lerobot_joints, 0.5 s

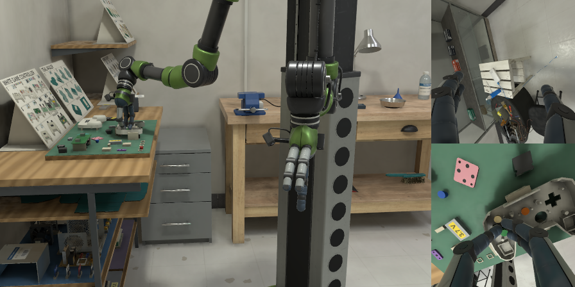R joints 65 14 82 40 -106 80, 332 -599 61, 0 0 -100, -74 -68 -1, 2, tips 0 -10 146, 12 6 146, -12 13 147. L joints 43 -13 123 -1 -114 -1, 346 469 131, 43 40 -81, -60 -54 -59, 126, tips 0 75 145, 12 -74 147, -12 -74 147. Torso joints 751. Base. Camera 927 1158 474, -48 -84 -26, -87 50 -1
{"right_j1.pos": 65.1, "right_j2.pos": 13.8, "right_j3.pos": 82.0, "right_j4.pos": 39.8, "right_j5.pos": -105.7, "right_j6.pos": 80.2, "right_grip.pos": 2, "right_thumb_x.pos": 0.0, "right_thumb_y.pos": -10.3, "right_thumb_z.pos": 145.7, "right_index_x.pos": 11.5, "right_index_y.pos": 5.6, "right_index_z.pos": 146.1, "right_middle_x.pos": -11.5, "right_middle_y.pos": 12.9, "right_middle_z.pos": 147.0, "left_j1.pos": 43.1, "left_j2.pos": -12.6, "left_j3.pos": 123.0, "left_j4.pos": -0.7, "left_j5.pos": -114.3, "left_j6.pos": -1.1, "left_grip.pos": 100, "left_thumb_x.pos": 0.0, "left_thumb_y.pos": 75.2, "left_thumb_z.pos": 145.4, "left_index_x.pos": 11.5, "left_index_y.pos": -74.1, "left_index_z.pos": 146.5, "left_middle_x.pos": -11.5, "left_middle_y.pos": -74.1, "left_middle_z.pos": 146.5, "t1.pos": 750.8, "forward.pos": 0.0, "left.pos": 0.0, "turn_left.pos": 0.0}

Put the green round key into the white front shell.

{"right_j1.pos": 65.0, "right_j2.pos": 13.7, "right_j3.pos": 81.7, "right_j4.pos": 39.7, "right_j5.pos": -105.4, "right_j6.pos": 80.1, "right_grip.pos": 0, "right_thumb_x.pos": 0.0, "right_thumb_y.pos": -8.8, "right_thumb_z.pos": 145.7, "right_index_x.pos": 11.5, "right_index_y.pos": 5.9, "right_index_z.pos": 146.9, "right_middle_x.pos": -11.5, "right_middle_y.pos": 9.4, "right_middle_z.pos": 146.5, "left_j1.pos": 43.1, "left_j2.pos": -12.6, "left_j3.pos": 123.0, "left_j4.pos": -0.6, "left_j5.pos": -114.3, "left_j6.pos": -1.1, "left_grip.pos": 100, "left_thumb_x.pos": 0.0, "left_thumb_y.pos": 75.2, "left_thumb_z.pos": 145.4, "left_index_x.pos": 11.5, "left_index_y.pos": -74.1, "left_index_z.pos": 146.5, "left_middle_x.pos": -11.5, "left_middle_y.pos": -74.1, "left_middle_z.pos": 146.5, "t1.pos": 750.8, "forward.pos": 0.0, "left.pos": 0.2, "turn_left.pos": 0.0}
